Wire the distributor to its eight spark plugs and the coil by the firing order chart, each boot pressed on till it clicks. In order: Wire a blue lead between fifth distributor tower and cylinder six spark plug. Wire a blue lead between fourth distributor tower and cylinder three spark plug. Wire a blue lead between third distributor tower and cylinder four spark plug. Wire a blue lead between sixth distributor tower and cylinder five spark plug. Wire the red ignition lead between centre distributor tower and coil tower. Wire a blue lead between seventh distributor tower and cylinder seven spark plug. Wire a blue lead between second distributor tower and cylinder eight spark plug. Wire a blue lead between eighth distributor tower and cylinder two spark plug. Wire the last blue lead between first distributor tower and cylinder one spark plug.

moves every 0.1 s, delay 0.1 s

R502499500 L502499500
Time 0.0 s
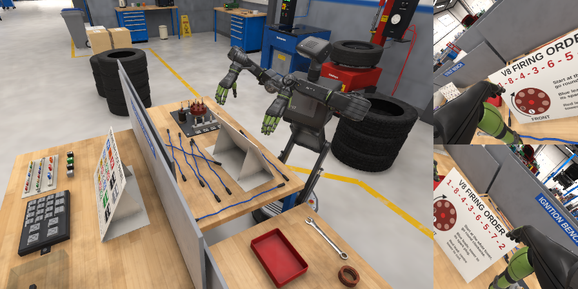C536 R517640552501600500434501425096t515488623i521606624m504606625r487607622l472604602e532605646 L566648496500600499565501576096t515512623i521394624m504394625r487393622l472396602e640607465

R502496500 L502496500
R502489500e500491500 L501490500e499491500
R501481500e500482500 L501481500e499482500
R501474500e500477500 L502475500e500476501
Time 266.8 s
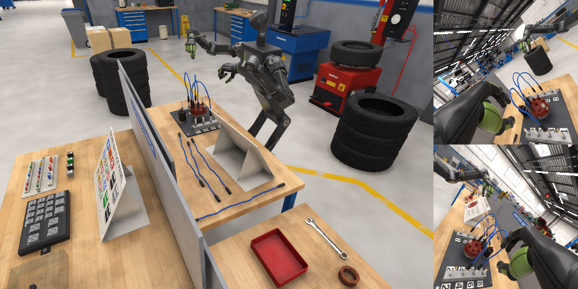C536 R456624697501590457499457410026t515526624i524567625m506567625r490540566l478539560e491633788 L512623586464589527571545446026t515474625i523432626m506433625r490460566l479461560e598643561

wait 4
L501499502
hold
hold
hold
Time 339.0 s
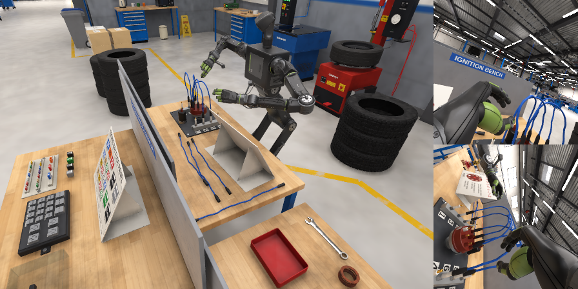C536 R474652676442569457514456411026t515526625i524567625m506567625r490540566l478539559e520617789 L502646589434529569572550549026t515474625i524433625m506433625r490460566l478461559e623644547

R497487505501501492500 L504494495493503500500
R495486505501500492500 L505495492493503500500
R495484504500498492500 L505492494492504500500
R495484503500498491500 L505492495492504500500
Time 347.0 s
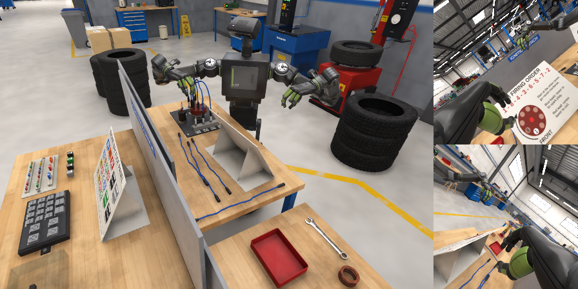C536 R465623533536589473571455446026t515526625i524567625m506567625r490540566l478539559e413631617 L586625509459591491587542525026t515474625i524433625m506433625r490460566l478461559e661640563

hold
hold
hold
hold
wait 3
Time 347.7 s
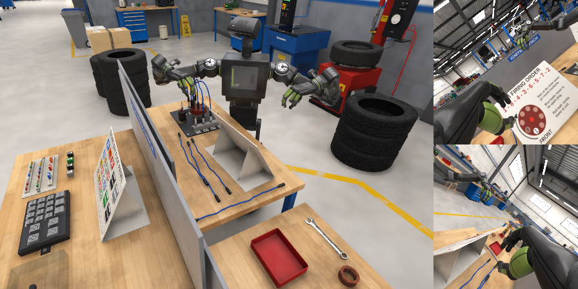C536 R465623532536589473571455446026t515526625i524567625m506567625r490540566l478539559e413631616 L586625509459591491587542525026t515474625i524433625m506433625r490460566l478461559e661640563

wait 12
R497504502500504500500
R493510502501509500500
R490514503502514499500
R488517504502516499500
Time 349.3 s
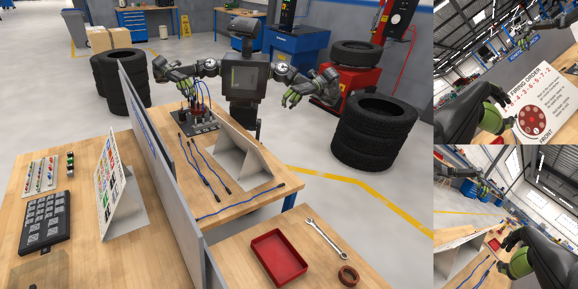C536 R463626533534590471566456440026t515526625i524567625m506567625r490540566l478539559e413630621 L586626509459591491587542525026t515474625i524433625m506433625r490460566l478461559e661640563

R487519504502517500500
R487519503502518500500
R487520503502519499500
R487521503502519499500
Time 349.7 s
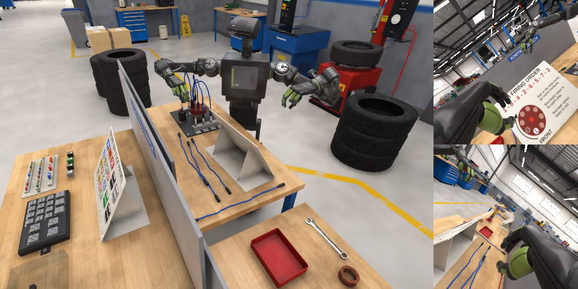C536 R457634534525591466548458423026t515526625i524567625m506567625r490540566l478539559e412621636 L586625509459591490587542525026t515474625i524433625m506433625r490460566l478461559e661640563

R487520503502519499500
R487520503502518499500
R487520503503518500500e504484509
R487521503503518500500e503489505
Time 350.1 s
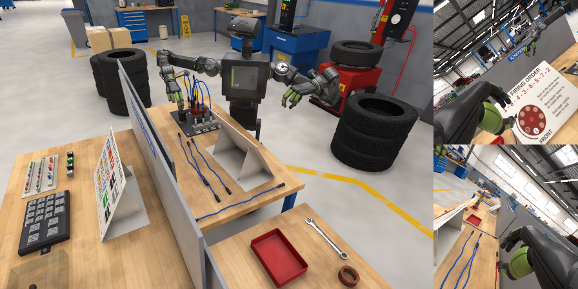C536 R451643534517591463527460412026t515526625i524567625m506567625r490540566l478539559e414610645 L586625509459591491587542525026t515474625i524433625m506433625r490460566l478461559e661640563

R487521503502519499500e502495502
R487520503502519499500
R487519502502519499500
R487520502503519499500
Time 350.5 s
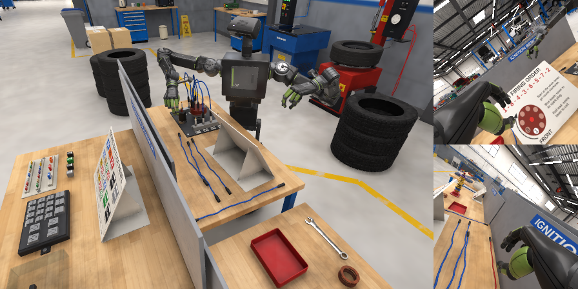C536 R444653535506593463498464407026t515526625i524567625m506567625r490540566l478539559e415607647 L586626509459591491587542525026t515474625i524433625m506433625r490460566l478461559e661640563

R486520502503519499500
R486520502502519500500
R486520502502519500500
R486520502502519499500
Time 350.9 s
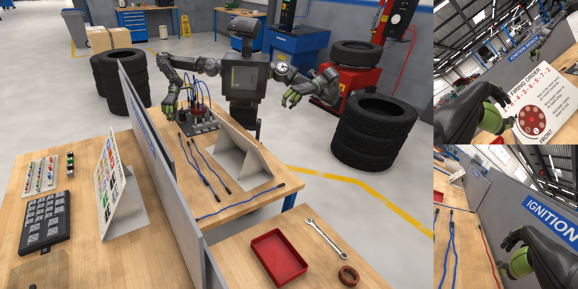C536 R437662536497594466472467410026t515526625i524567625m506567625r490540566l478539559e413613644 L586626509459591491587542525026t515474625i524433625m506433625r490460566l478461559e661640563

R486520502503519499500
R486520502503519500500
R486521502503519500500
R486521502502519500500
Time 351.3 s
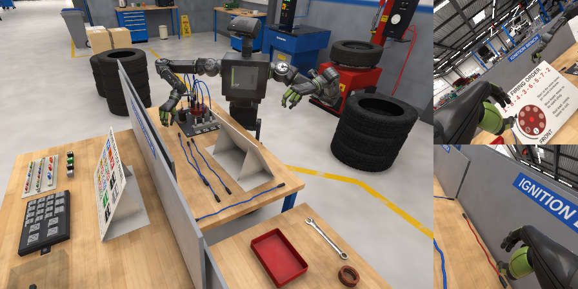C536 R431671537489595472447470420026t515526625i524567625m506567625r490540566l478539559e412621638 L586626509459591491587542525026t515474625i524433625m506433625r490460566l478461559e661640563

R486521502502519499500
R486520501503518499500
R486520501503518500500
R485520501503519500500
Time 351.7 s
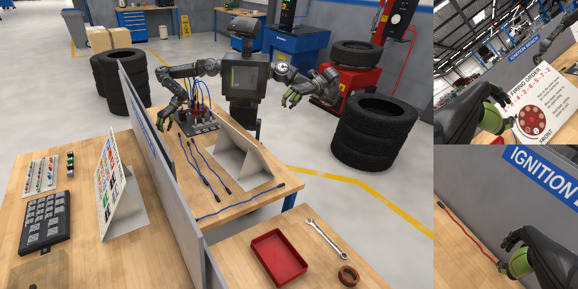C536 R425680538483596479427473437026t515526625i524567625m506567625r490540566l478539559e413632631 L586625509459591490587542525026t515474625i524433625m506433625r490460566l478461559e661640563

R485521502503519499500
R486522501502518499500
R487524501502515500500
R488526500502511500500
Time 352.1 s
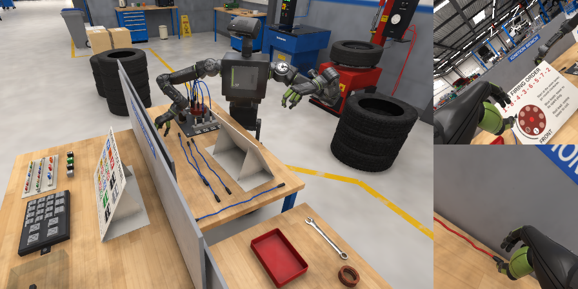C536 R419689538479597487414475455026t515526625i524567625m506567625r490540566l478539559e415642624 L586626509459591490587542525026t515474625i524433625m506433625r490460566l478461559e661640563

R490526499501507500500
R493524499500504500500
R495518500500502500500
R497511500
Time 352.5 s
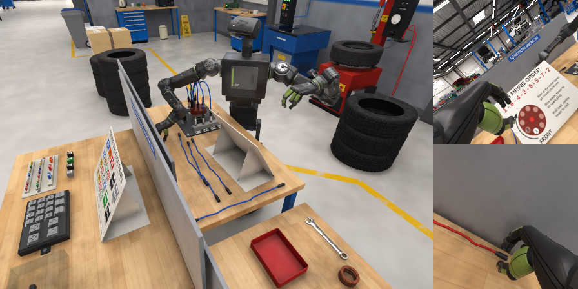C536 R414701538478597492409476466026t515526625i524567625m506567625r490540566l478539559e417649620 L586625509459591490587542525026t515474625i524433625m506433625r490460566l478461559e661640563

R499505500
hold
R500499501
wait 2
Rt502517499i497512500m498510500
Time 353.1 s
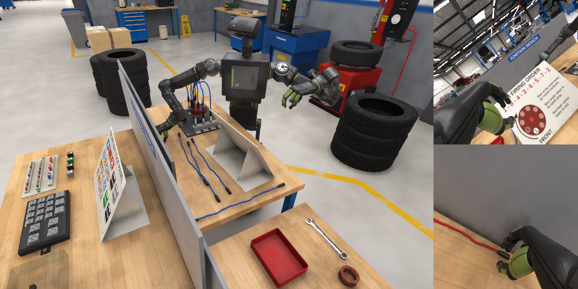C536 R414703538478597491409476466026t515526625i524567625m506567625r490540566l478539559e418650620 L586626509459591491587542525026t515474625i524433625m506433625r490460566l478461559e661640563

Rt504529491i497516501m498513502
Rt506535484i498516501m498513502
Rt507532480i500516500m499513501
Rt506526479i500513499m500512499
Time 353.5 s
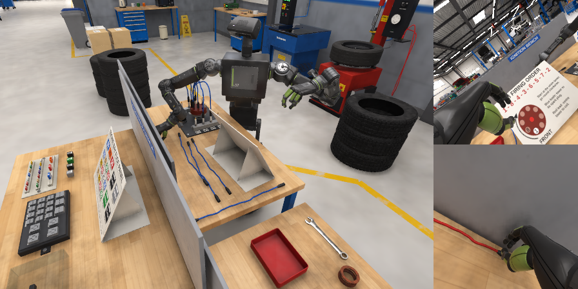C536 R414703538478597491409476466009t520559613i521585626m504581627r490540566l478539559e418650620 L586626509459591491587542525026t515474625i524433625m506433625r490460566l478461559e661640563

Ri500510499m500511499
Rm500509499
Rm500506499
hold
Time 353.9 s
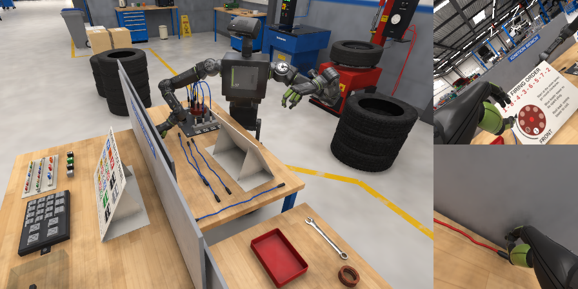C536 R414703538478597491409476466002t525579596i521597626m504595626r490540566l478539559e418650620 L586625509459591491587542525026t515474625i524433625m506433625r490460566l478461559e661640563

hold
R498506505500498500500
R496514510500495500500
R495518513500493501500
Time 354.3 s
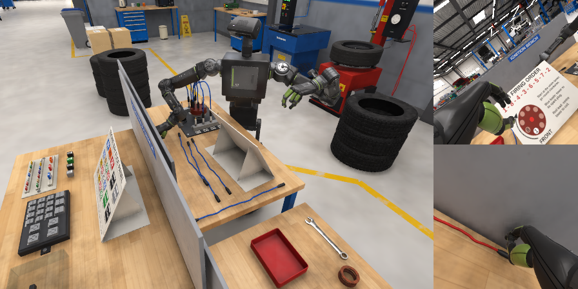C536 R413705539478597491410476464003t525579596i521597626m504597625r490540566l478539559e418650621 L586626509459591491587542525026t515474625i524433625m506433625r490460566l478461559e661640563

R495518512500494500500
R496516508500496500500
R498513503e500500500
R499511500
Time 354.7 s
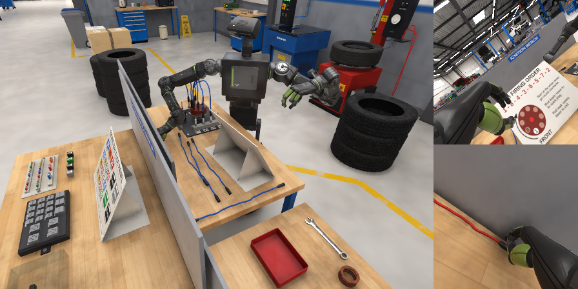C536 R411713543478597490413476457003t525579596i521597626m504597625r490540566l478539559e417648626 L586625509459591490587542525026t515474625i524433625m506433625r490460566l478461559e661640563

R500509500
R503506502
R505501503
R511499506
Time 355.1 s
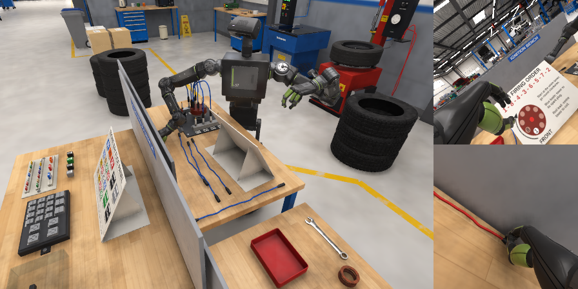C536 R411717543478597490413476457003t525579596i521597625m504597625r490540566l478539559e417649625 L586626509459591491587542525026t515474625i524433625m506433625r490460566l478461559e661640563

R516499509
R520499510
R519498510
R513492507
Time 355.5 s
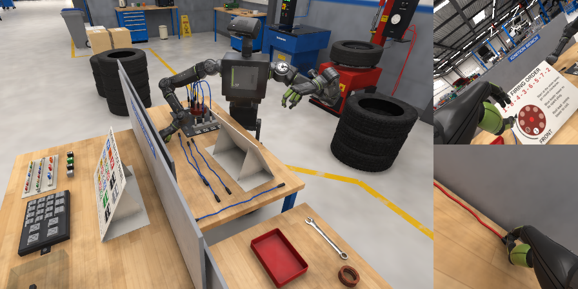C536 R417716545478597489413475457003t525579596i521597625m504597625r490540566l478539559e418650626 L586625509459591490587542525026t515474625i524433625m506433625r490460566l478461559e661640563

R506485504
R501481501
R499483500
R498489500
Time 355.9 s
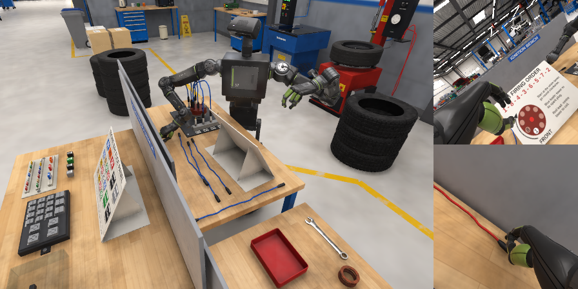C536 R421711547478597489413476457003t525579596i521597625m504597625r490540566l478539559e417648627 L586626509459591491587542525026t515474625i524433625m506433625r490460566l478461559e661640563

R499496501
hold
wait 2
R499497499502500498500t496482516i503495500m502494500
R497495498504500495500t490447529i503489500m502488500
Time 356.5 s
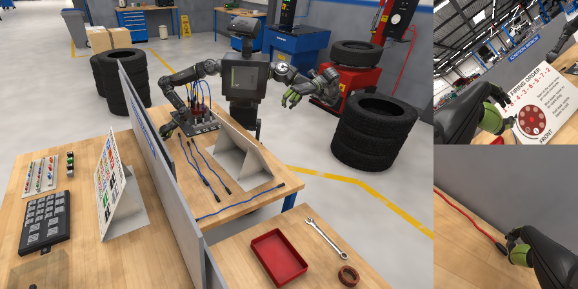C536 R420709547478597490413476457003t525579596i521597625m504597625r490540566l478539559e416647627 L586626509459591491587542525026t515474625i524433625m506433625r490460566l478461559e661640563

R496492496505500493500i502489500m502488500
R495491496505500493500i500489500m501488500
R495492496506500493500t498488502i500489500m500488500
R496492496505500494500i500489500m500488500
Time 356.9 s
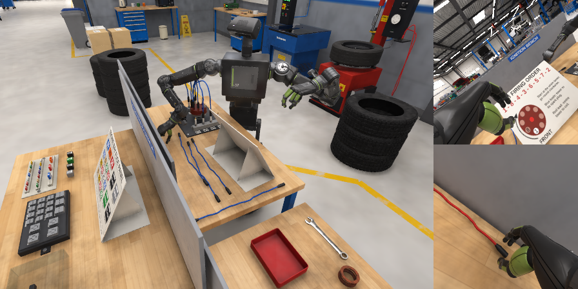C536 R419707546487599497411487456039t515530624i524584626m506583626r490540566l478539559e416645626 L586625509459591490587542525026t515474625i524433625m506433625r490460566l478461559e661640563

R498494497504500495500i500488500m500488500
R498496499503500497500t500504499i500499499m500499499
Rt501516496i499495499m500495498r500500498l500501499
Rt500503499m500497499r501500500l501500500
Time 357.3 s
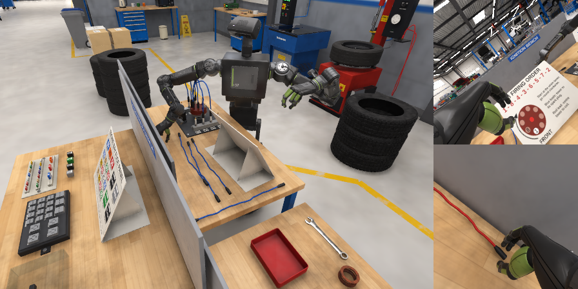C536 R418705544494600503410496456029t515527624i524572626m506570626r490540566l478539559e415644624 L586625509459591491587542525026t515474625i524433625m506433625r490460566l478461559e661640563

Rt501510497i499490499m500490498r500500498l501500499
Rt500490502i501498501m500499501r500500501l500500501
Ri501500501l500500501
hold
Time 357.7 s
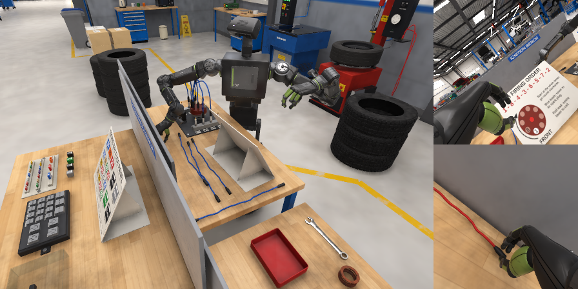C536 R418705544494600504410496456014t516536622i523565625m506564624r490540565l479539559e415644624 L586625509459591490587542525026t515474625i524433625m506433625r490460566l478461559e661640563

R500499501500501500500
R499500500499503499500
R497501499499505498500
R496502498499505498500
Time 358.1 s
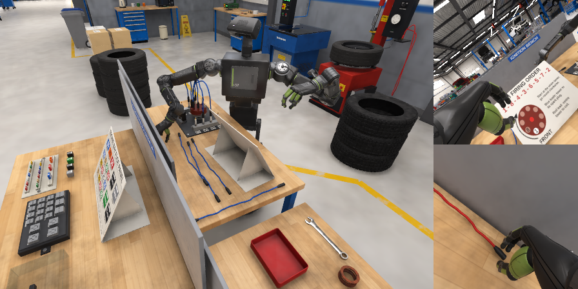C536 R418705544495600503409497458026t515526624i524567625m506567625r490540566l479539560e416644624 L586625509459591490587542525026t515474625i524433625m506433625r490460566l478461559e661640563

R496502498499505499500
R495502499499506499500
R495502499499506498500
R496502499499506498500
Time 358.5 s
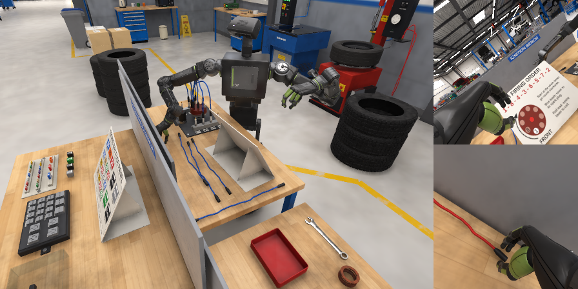C536 R416706543497600502406498465026t515526624i524567625m506567625r490540566l479539560e416646623 L586626509459591491587542525026t515474625i524433625m506433625r490460566l478461559e661640563

R497502498499506498500
R496502498499505499500
R496503499499504499500
R498504500499504499500
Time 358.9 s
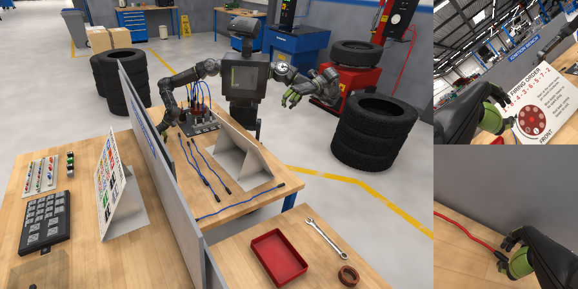C536 R414708542500600501404500473026t515526624i524567625m506567625r490540566l479539560e417648621 L586625509459591490587542525026t515474625i524433625m506433625r490460566l478461559e661640563

R499505500
R500505501
R500505501
R500504501
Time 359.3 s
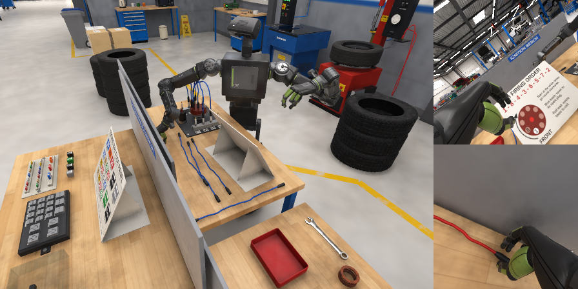C536 R413710542501600500403501477026t515526624i524567625m506567625r490540566l479539560e418649621 L586625509459591490587542525026t515474625i524433625m506433625r490460566l478461559e661640563

R500504501
R501504501
R501504500
R500504500
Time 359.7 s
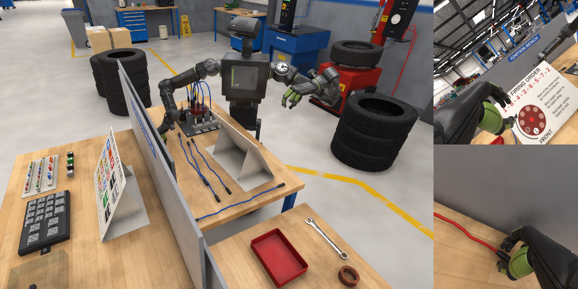C536 R413712542501600500403501477026t515526624i524567625m506567625r490540566l479539560e418650621 L586625509459591490587542525026t515474625i524433625m506433625r490460566l478461559e661640563

R500504501
R501504501e500500499
R501504501e500499498
R500499501e500500500
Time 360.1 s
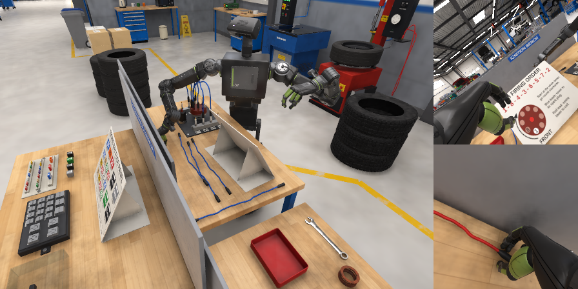C536 R413714542501600500403501477025t515526624i524567625m506567625r490540566l479539560e418650620 L586625509459591490587542525026t515474625i524433625m506433625r490460566l478461559e661640563

Ri500501500e501503501
hold
hold
R501499501
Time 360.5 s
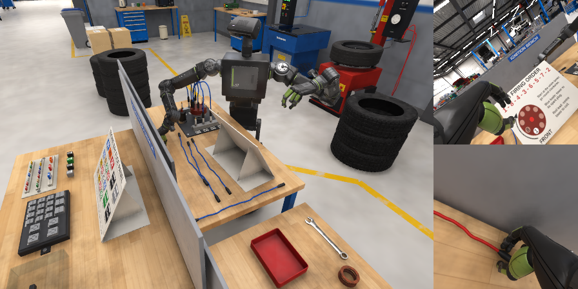C536 R413714542501600500403501477026t515526624i524567625m506567625r490540566l479539560e418651621 L586626509459591491587542525026t515474625i524433625m506433625r490460566l478461559e661640563

hold
Rt500505500i500495500m500496500
R500500501
R500501501i500495500m500495500
Rt500504500i500495500m500496500
R501501501i500495500m500496500
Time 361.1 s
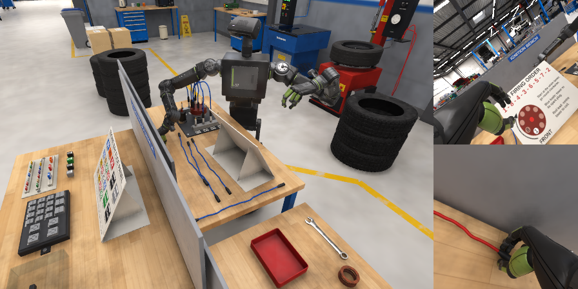C536 R413714542501600500403501477018t515531624i524563625m506563625r490540566l479539560e418651621 L586625509459591490587542525026t515474625i524433625m506433625r490460566l478461559e661640563

Rt500504500i500494500m500495500
Rt499499500i500494500m500501500
Rt500502499i500498499m500499499
Rt501510497i499496498m500496498r500500499l500500499
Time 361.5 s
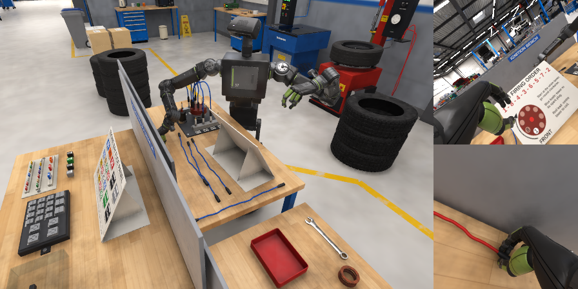C536 R413714542500600500403500477013t515532625i524559626m506560626r490540566l479539560e418651621 L586625509459591490587542525026t515474625i524433625m506433625r490460566l478461559e661640563

Rt502518495i498493497m499492497r500500497l500500497
Rt502520493i498490496m499491496l501500497
Rr500500497
Rm500491496r500500497l501501497
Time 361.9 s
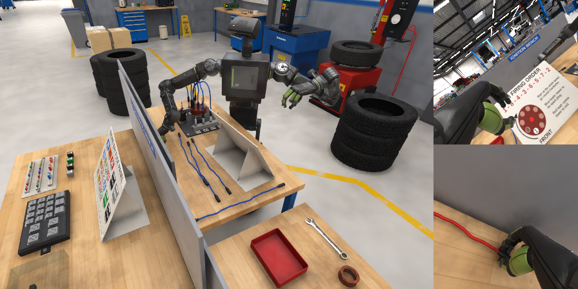C536 R413714542500600500403500477010t515534624i524559625m506560625r490540563l479539557e418651621 L586626509459591491587542525026t515474625i524433625m506433625r490460566l478461559e661640563

hold
R501498501r500500497l500500498 L499499501499500500500
R501490501r500500497l500500498 L496497501496501500500
R500479501499498500500 L493495501493502500500
